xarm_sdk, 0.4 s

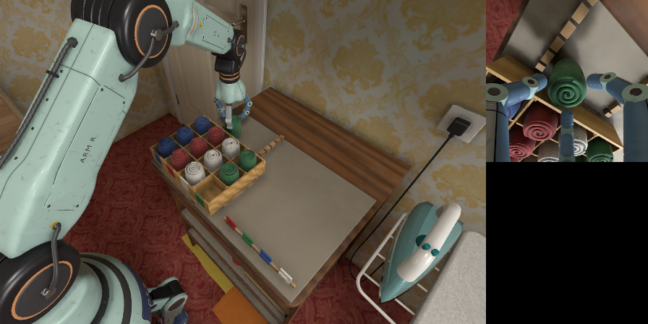R 509 300 99, 0 0 -100, 33 -94 0, 56, tips 0 -36 146, 31 18 146, -31 18 146. Base. Camera 169 -284 684, 35 54 -77, 83 -56 -1
arm.set_servo_cartesian([508.9, 299.9, 98.8, 179.9, -0.2, 19.4])
arm.set_gripper_position(334)
arm.move_thumb(0.0, -36.0, 146.1)
arm.move_index(30.9, 17.8, 146.3)
arm.move_middle(-31.2, 18.0, 146.0)
base.move(0.0, 0.0, 0.0)

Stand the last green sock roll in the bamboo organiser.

arm.set_servo_cartesian([509.0, 298.9, 90.8, 179.9, -0.3, 19.4])
arm.set_gripper_position(205)
arm.move_thumb(0.0, -24.7, 143.2)
arm.move_index(16.6, 9.3, 141.4)
arm.move_middle(-17.5, 10.4, 142.1)
